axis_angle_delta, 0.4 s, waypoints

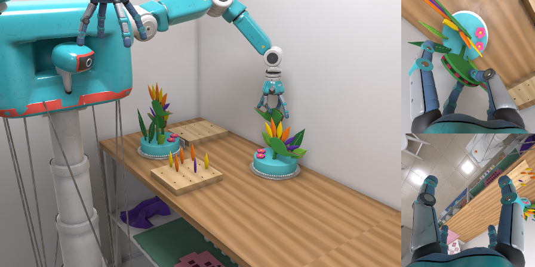R 419 21 604, 0 0 -100, 0 100 0, 126, tips 0 -73 123, 72 0 123, 0 72 123, -72 0 123. L 187 746 229, 4 2 -100, -1 -100 -2, 8, tips 0 9 122, 76 0 121, 0 -13 122, -81 0 120. Base. Camera 1276 -329 738, -77 52 -37, 56 83 -1

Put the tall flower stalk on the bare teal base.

right position: 0.0 0.0 0.0; rotation: 0.11 0.99 0.08 0.1; thumb: 0.0 0.0 0.0
left position: 0.0 -0.1 -0.1; thumb: 0.0 0.1 0.0; index: 0.0 0.0 0.0; middle: 0.0 -0.1 0.0; ring: -0.1 0.0 0.0
base: 0.0 0.0 0.0
